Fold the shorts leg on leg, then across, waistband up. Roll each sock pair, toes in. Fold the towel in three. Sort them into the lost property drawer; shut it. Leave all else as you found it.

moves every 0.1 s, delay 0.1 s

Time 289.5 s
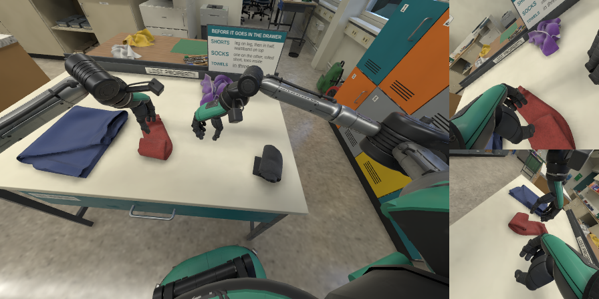C553 R492592331500600500401500516028t515525624i521568626m504568626r487569622l473570609e594554299 L444589336500600500511500401044t515482624i521424625m504423625r487424622l472421609e396557244 E483541

L500501480513507500500
L500502479513507499500
L499503477514507499500
L499503476514507500500
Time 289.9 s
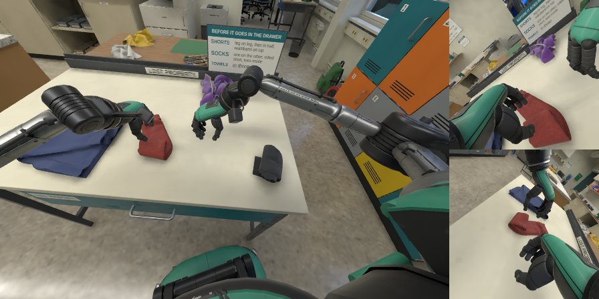C553 R492592331500600500401500516028t515525624i521568626m504568626r487569622l473570609e594554299 L444589328501598520501520402044t515482624i521424625m504423625r487424622l472421609e389559230 E483541

L500504476512507500500
L500504479510506499500e489494468
L500504484508504499500e492493475
L500503489506503500500
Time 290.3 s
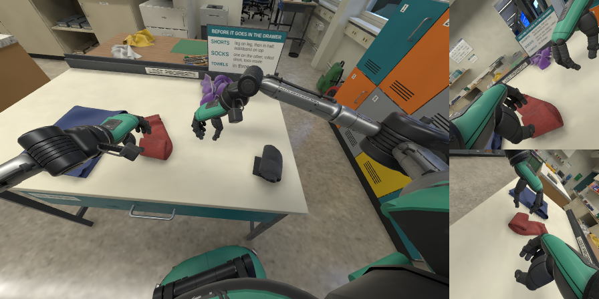C553 R492592332500600500401500516028t515525624i521568626m504568626r487569622l473570609e594554299 L444590320503593535493535407044t515482624i521424625m504423625r487424622l472421609e384557216 E483541

L500503494
hold
L500500500
hold
hold
